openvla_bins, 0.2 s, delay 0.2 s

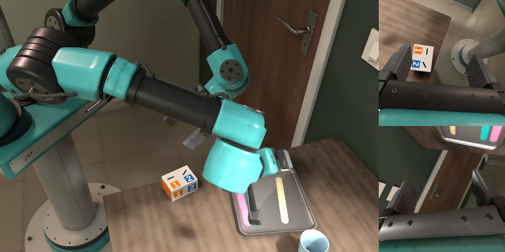R 168 91 776, 51 10 86, -83 33 45, 94. L -24 14 890, -70 71 8, -51 -58 64, 94. Camera 773, -1 -74 -67

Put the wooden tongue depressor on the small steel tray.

done
